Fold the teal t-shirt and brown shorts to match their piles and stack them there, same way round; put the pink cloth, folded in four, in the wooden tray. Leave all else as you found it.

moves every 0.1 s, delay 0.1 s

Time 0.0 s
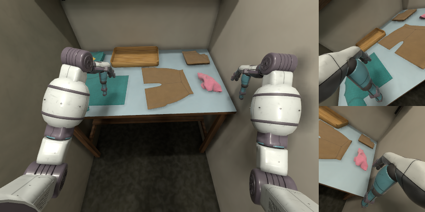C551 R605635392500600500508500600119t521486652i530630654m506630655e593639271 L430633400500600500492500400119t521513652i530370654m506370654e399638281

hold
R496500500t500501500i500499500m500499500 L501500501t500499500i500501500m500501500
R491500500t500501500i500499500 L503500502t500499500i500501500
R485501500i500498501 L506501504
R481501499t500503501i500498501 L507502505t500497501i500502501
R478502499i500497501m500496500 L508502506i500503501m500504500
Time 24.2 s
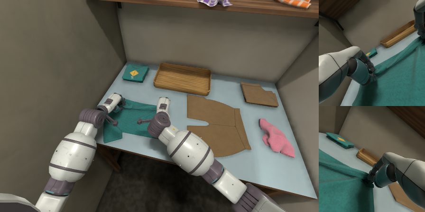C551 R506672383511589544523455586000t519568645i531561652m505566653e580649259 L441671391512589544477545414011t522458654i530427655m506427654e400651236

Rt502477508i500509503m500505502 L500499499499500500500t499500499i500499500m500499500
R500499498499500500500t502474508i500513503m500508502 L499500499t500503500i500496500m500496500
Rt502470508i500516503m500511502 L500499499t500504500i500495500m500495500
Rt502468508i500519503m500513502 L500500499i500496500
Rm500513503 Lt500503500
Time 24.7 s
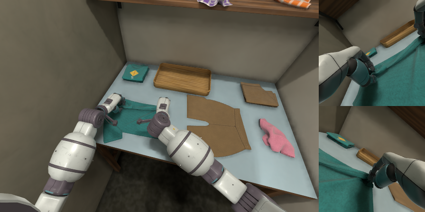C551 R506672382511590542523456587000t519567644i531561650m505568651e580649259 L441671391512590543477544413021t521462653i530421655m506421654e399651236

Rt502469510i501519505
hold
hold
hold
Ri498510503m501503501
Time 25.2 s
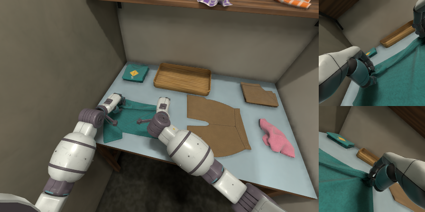C551 R506672382511590542523456587012t520545651i532575654m505579654e580649259 L441671391512590543477544413024t521464653i530420655m506420654e399651236

Ri498502500
Ri498501500m501500500
hold
hold
R500500500498500501500 L500500501498500501500
R500500501496500501500 L501500502496500501500
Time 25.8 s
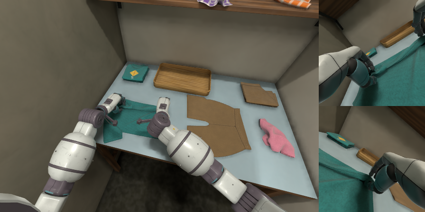C551 R506672382511590541523457587024t521536653i530580655m506580655e580649259 L441671391511590542477543413024t521464653i530420655m506420654e399651237

R500500503495500501500e500497508 L502501504494500501500
R500501503494500502500 L502502504493500502500i500499500
R501501503493500502500 L502501504493500502500e504500515
R501500503492500502500 L502501503492500502500
R500500503491500502500 L502500503491500502500
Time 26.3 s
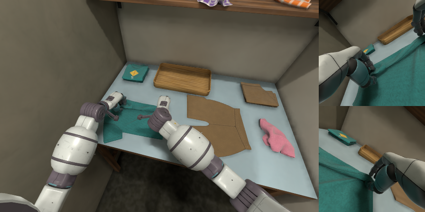C551 R506672383508594532524467591024t521536653i530580655m506580655e579648262 L442672392509594532476533409024t521464653i530419655m506420654e400651242

R500500503491500502500t500499500i500501500m500501500 L502500503490500503500t500501500m500499500
R500501503490500503500 L502501503490500503500
R500501502490500503500 L501501503490500503500
R500500502489500503500 L501501502489500503500
R500501502489500503500 L501500501488500503500
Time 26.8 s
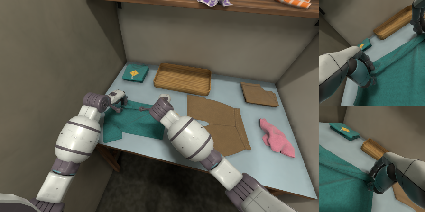C551 R505673384503599513525487596026t521535653i530581655m506581655e576646269 L442673393503599513475513404026t521465653i530419655m506419654e401648255

R501502501489500503500 L499501498488500503500
R500502499488500502500 L498501493488500503500
R499501496488500502500e495495512 L498501488489500502500
R498500493490500503500 L497500485490500502500
R497500485492500502500 L495499479493500502500
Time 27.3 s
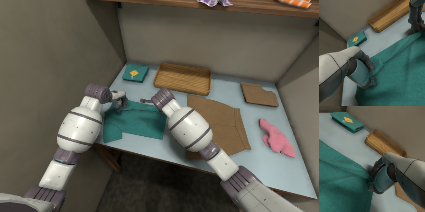C551 R505674381498600493525507597026t521535653i530581655m506581655e573644274 L441673387498600492475492403026t521465653i530419655m506419654e399646262

R494500477495500501500e504501497 L495499474496500501500
R493497474e508501495 L495500471497500500500
R495493477e506502493 L495499472497500500500
R496486481501500500500e503502493 L495495475499500500500
R497481484502500499500t500499500m500501500e504501495 L495492478501500500500
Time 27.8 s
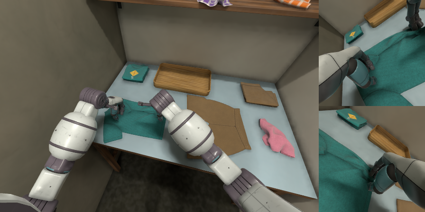C551 R502671370497599490525511596026t521535653i530581655m506581655e575646270 L439672373497599488475488404026t521465653i530419655m506419654e394646253

R498480484503498499500 L495487481502500500500
R499483483503495499500i500501500 L495483482503501499500t500501500i500499500m500499500
R500485484503494499500 L496482484503501499500
R500485485502494500500t500499500m500501500 L497483485503500499500
R500487485502495500500 L497485487503500499500i500499500
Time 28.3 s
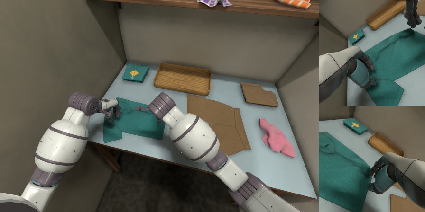C551 R501661362499600496518504598028t521534653i530582655m506582655e580646267 L436664364498600494474494404028t521466653i530418655m506418655e389646243

R501490485502495499500 L497486489503500499500t500501500i500499500m500499500
R500491486502495499500 L497487491503500499500
R501492488501496500500i500501500 L498488491i500499500
R501493490501497500500 L498490493502500500500
R501495492501497500500 L499492495
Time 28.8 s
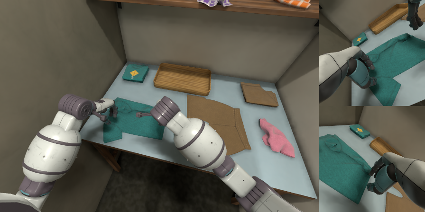C551 R502657355500600500510500600029t521533653i530583655m506583655e585646264 L435657359500600499474499403029t521467653i530417655m506417655e387645237

R500497496 L499495497
R500499499
hold
hold
R500500504t500499500m500501500
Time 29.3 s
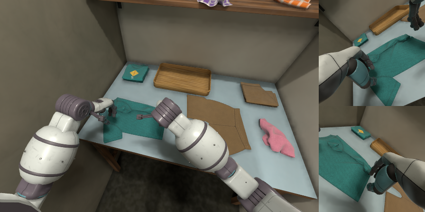C551 R502656354500600500508500600029t521533653i530583655m506583655e586646263 L435656358500600500474499403029t521467653i530417655m506417655e386644237

R500500509500501500500i500501500
R499501514500502500500t501498500e496497510
R498503516500502500500m500501500
R498504517500502500500i500501500m500501500
R499505518500502500500t500499500
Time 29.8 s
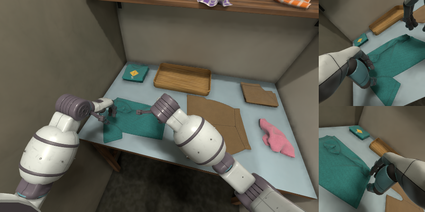C551 R501657360500600499511501599032t522531653i530584655m506584655e583645267 L434656358500600500474499403029t521467653i530417655m506417655e386644237

R499507519500503500500t500498500i500502500m500502500
R499509519501503500500t500499500i500501500m500501500
R498510518501503500500t500498500i500502500m500502500
R499511517
R499512516500502500500
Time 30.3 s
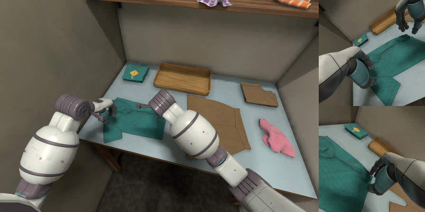C551 R501662370500600500516500599036t521530653i530586655m506586655e579644271 L435656358500600500474499403029t521467653i530417655m506417655e386644237

R500514514
R500515511e500499502
R500516507e502500500
R500515504
R500515501
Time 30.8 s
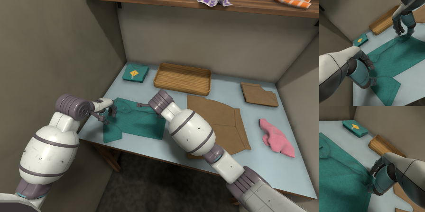C551 R501670375500600499517501599037t521529653i530587655m506587655e578644272 L434656358500600499474499403029t521467653i530417655m506417655e386644237

R500512500 L500500500
R500510499
R500506499
R500503500
hold
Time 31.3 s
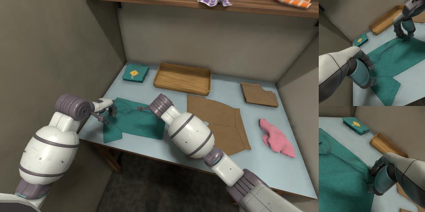C551 R501674375500600499517501599037t521529653i530587655m506587655e578645271 L435656358500600500474499403029t521467653i530417655m506417655e386644237

R500500500
hold
Rt500501500i500499500m500499500
Rt500505499i500496499m500498499
Rt501509499i500494499m500497499
Rt501511498i500493499m500496499
Rt501509498i500495499
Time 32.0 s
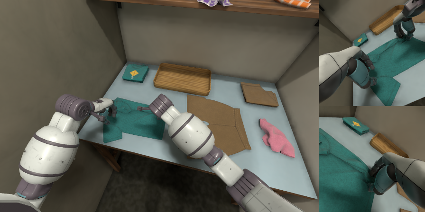C551 R501674375500600500517500599028t522535653i530582654m506585654e578645270 L435656358500600500474499403029t521467653i530417655m506417655e386644237

Rt500507498i500495499m500496499
R500499500t500505499i500496499
Rm500497500
Rt500503500i500498500
Ri500498500m500498500
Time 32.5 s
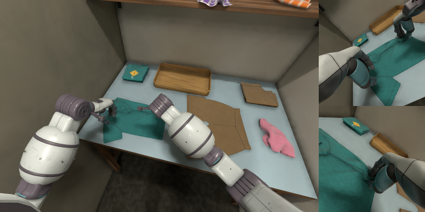C551 R501674375500600500517500599012t523545651i530576653m506579653e578645271 L435656358500600500474499403029t521467653i530417655m506417655e386644237

Rt500503500i500497500m500498500
R500499500m500497500
Rt500503500i500497500
Rm500497500
Rt500503500i500497500m500497500
Rt500503499i500497499
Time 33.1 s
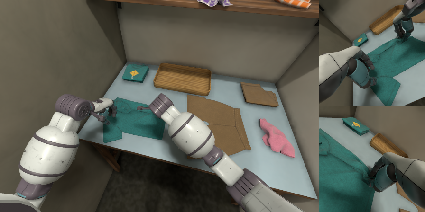C551 R501673375500600500517500599005t523548651i530572653m506576653e578645271 L435656358500600500474499403029t521467653i530417655m506417655e386644237

R500499500t500503499i500497499m500497499
Rt500503499i500497499
hold
hold
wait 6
R500497500
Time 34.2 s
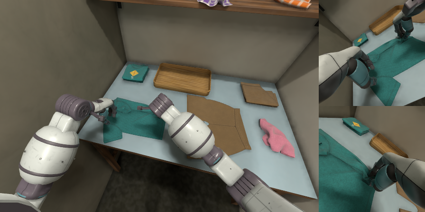C551 R501673375500600500517500599001t523550650i530570653m506572653e578645271 L435656358500600500474499403029t521467653i530417655m506417655e386644237

R500493500
R500489501
R500488502
R501487504
R501487505
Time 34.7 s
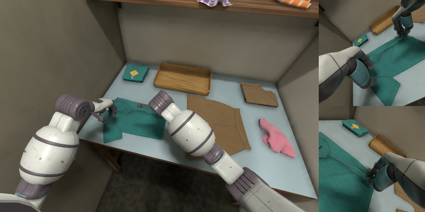C551 R501669376500600500517500599001t523550650i530570653m506572653e577644272 L435656358500600500474499403029t521467653i530417655m506417655e386644237

R502486506
R502487506500501500500e500495509
R502488508500503500500e498495510
R502490509500504500500
R502491510500504500500
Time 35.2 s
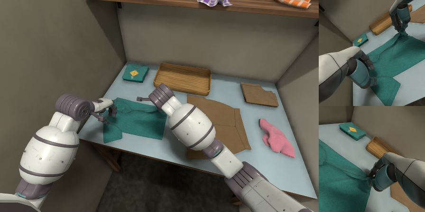C551 R502661380500600500520500598001t523550650i530570653m506572653e576642277 L434656358500600500474499403029t521467653i530417655m506417655e386644237

R501493510500504500500
R501494509500503500500
R501496507500503499500
R501498505
hold
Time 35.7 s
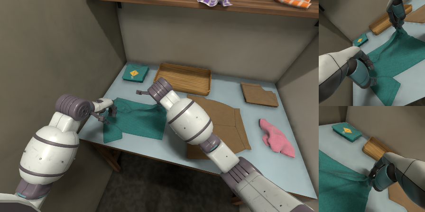C551 R503659384500600499526500597001t523550650i530570653m506572653e573640281 L435656358500600500474499403029t521467653i530417655m506417655e386644237

R500500500
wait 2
R501500503
R502500506
R502501509
R503502511
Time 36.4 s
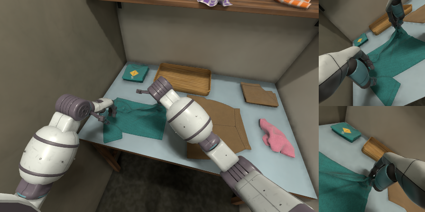C551 R503659386500600500526500597001t523550650i530570653m506572653e573640281 L435656358500600500474499403029t521467653i530417655m506417655e386644237

R504502512
R504501513
R504503513
R504504513
R504507512
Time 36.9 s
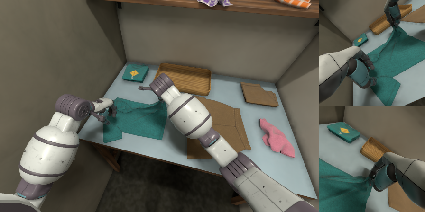C551 R505660393500600499526501597001t523550650i530570653m506572653e572638285 L435656358500600500474499403029t521467653i530417655m506417655e386644237

R503507511
R503508510e503497503
R503507508
R504507507
R502506505
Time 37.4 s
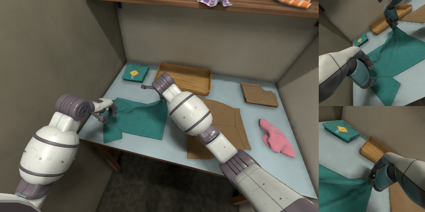C551 R507664398500600499526501597001t523550650i530570653m506572653e573637286 L435656358500600500474499403029t521467653i530417655m506417655e386644237

R501503503
hold
hold
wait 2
R501503501501500500500
R502507502502500500500
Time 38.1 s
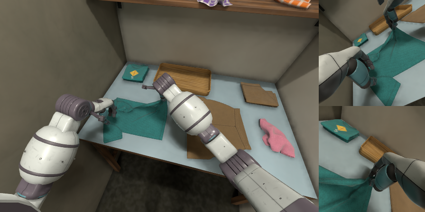C551 R507665399500600500526500597001t523550650i530570653m506572653e573637286 L435656358500600500474499403029t521467653i530417655m506417655e386644237

R502510501502500500500
R502510501503500500500
R502510500504500499500
R502509499504500499500
R502507496505500499500
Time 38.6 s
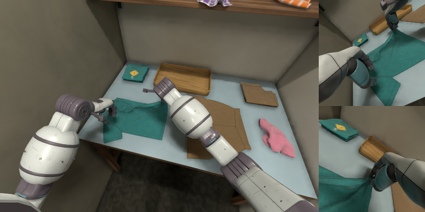C551 R508670400501600504526496597001t523550650i530570653m506572653e574638284 L435656358500600500474499403029t521467653i530417655m506417655e386644237

R501504494507500498500
R500504492508500498500
R499503490508500498500
R499502490508500498500
R500502491507500498500
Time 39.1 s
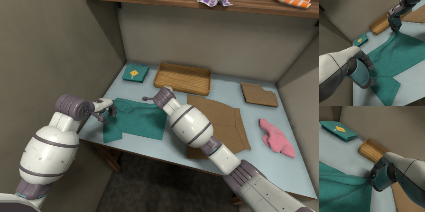C551 R509672397504598518525482595001t523550650i530570653m506572653e577643275 L435656358500600500474499403029t521467653i530417655m506417655e386644237

R500501491507500498500
R499501491508500498500e507504489
R499502491508500498500
R499501491507500498500
R499501491506500498500
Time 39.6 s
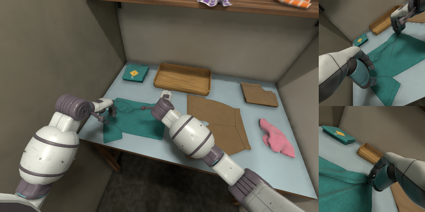C551 R509673392508595531524468592000t523550650i530570653m506572653e580645269 L435656358500600500474499403029t521467653i530417655m506417655e386644237

R499501491506500498500
R499502491506500499500
R499502491505500499500
R499502493504500499500
R500500495503500499500
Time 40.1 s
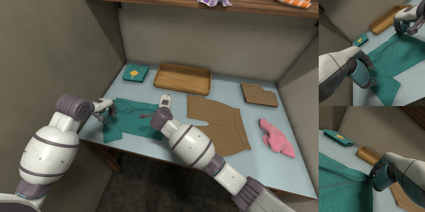C551 R508673388510591540523459588000t523550650i530570653m506572653e581647264 L435656358500600499474499403029t521467653i530417655m506417655e386644237

R500501497
hold
hold
hold
R500500499
R499499498
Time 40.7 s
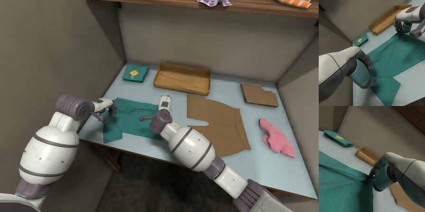C551 R508673387511590542523456587000t523550650i530570653m506572653e582648262 L435656358500600500474499403029t521467653i530417655m506417655e386644237

R499499498
R500499498i500498500
R500499498t500501500m500500501
R500499498
R499499498t499498501i500501500m500501501
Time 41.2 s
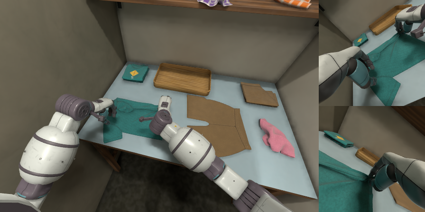C551 R508673386511590542523456587001t523550651i530570653m506572653e582648262 L435656358500600500474499403029t521467653i530417655m506417655e386644237

Rt499494502i500504501m500502501
R500499499t499489502i500508501m500506501
R500498498t499492502i500505501m500503501
Rt500492501i500506501m500505500
R499499498t500495500i500504500m500504500
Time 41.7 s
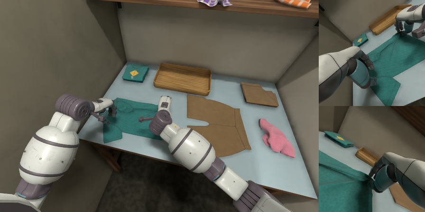C551 R508672385511590542523456587016t521540653i530577654m506577655e582648261 L435656358500600500474499403029t521467653i530417655m506417655e386644237

Rt500496500
Ri500502500
hold
hold
R499498496499500500500 L500500498
R498496492497500501500e503499500 L499501496500501499500
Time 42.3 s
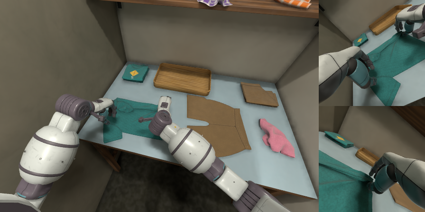C551 R507672384511590542523457587024t521536653i530581655m506581655e582648261 L435656358500600499474499403029t521467653i530417655m506417655e386644236

R497494489496500501500 L498501494
R497493488495499501500 L497502493501502500500
R497493486495497501500 L497503493500502500500
R498493486495495500500 L497503492500502500500
R497493486495493500500 L498503492500503500500e498499490
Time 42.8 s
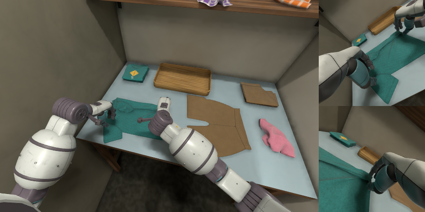C551 R506668377508593535520464591024t521536653i530581655m506581655e584648260 L433657355500600500471500404029t521467653i530417655m506417655e384643232

R497492486494491501500 L498504491500503500500i500501500m500501500
R498491486493490501500 L497505490500503500500
R498491486493490500500 L496505490500503500500
R497492486493489501500e518491505 L497506491500503500500
R498494485493489501500e519490505 L497506491500503500500
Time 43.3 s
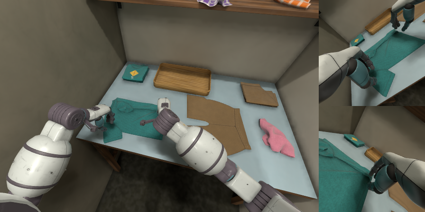C551 R504664369502597525503475597024t521536653i530581655m506581655e592645261 L432660350500600500466500406029t521467653i530418655m506418655e382642226

R498495485493489501500 L497507491499503500500t500499500
R497497483493488500500 L497507491499503500500i500501500m500501500
R496499481493488500500 L497507493500504500500t501496499i500503499
R496501479494488499500 L498508493500504500500t500499500i500501500
R496502478494488499500 L498508493500503500500
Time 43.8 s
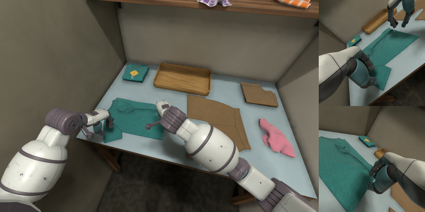C551 R502663360498599514484485598024t521536653i530581655m506581655e599641262 L430663346500600500460500408025t521465653i530420654m506419654e379640222

R496503478494488499500t500499500 L498507494500502500500
R496504479494489499500 L498508494500502500500
R496505480495489498500e512493503 L499509495500502500500
R496505484495489499500e511492505 L499509496
R497506487495490499500e509493505 L499509496500501499500
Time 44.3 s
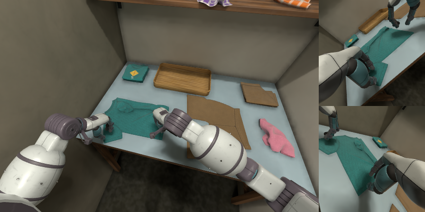C551 R499665347499600504462496592025t521535653i530581655m506581655e607637262 L429668342500600500456500410026t521465653i530419655m506419654e377639217

R498507492496492499500 L499508497500502499500
R499509494497493500500 L499508497500502500500
R499512496498495500500 L499508498
R499515497499497500500 L500507498500501500500
R499515498500497500500 L500506498
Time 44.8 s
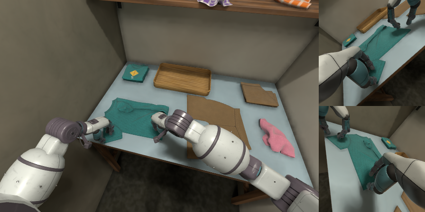C551 R499671344500600500452500587025t521535653i530581655m506581655e609635262 L429672341500600500454500411026t521465653i530419655m506419654e377638214

R500513499 L499504499
R500507499500499500500 L500503499
hold
R500500500 L500500500
hold
